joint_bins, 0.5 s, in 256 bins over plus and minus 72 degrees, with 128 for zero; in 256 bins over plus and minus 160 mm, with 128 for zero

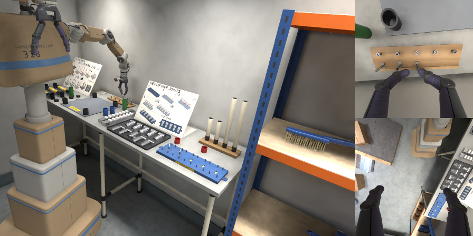R joints 149 12 -121 86 -84 57 61, 364 -187 532, 0 0 -100, 0 100 0, 126, tips 0 -74 146, 0 74 147. L joints 46 90 -112 61 -28 26 57, 91 723 82, -1 -1 -100, -94 33 0, 17, tips 0 17 146, 0 -17 146. Torso joints 689. Base. Camera 1080 -841 670, -28 88 -39, 93 34 10

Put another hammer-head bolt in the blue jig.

128 128 128 128 128 128 128 255 128 128 128 128 128 128 125 125 126 124 133 130 131 35 128 128 128 128 128 128 128 128 128 128
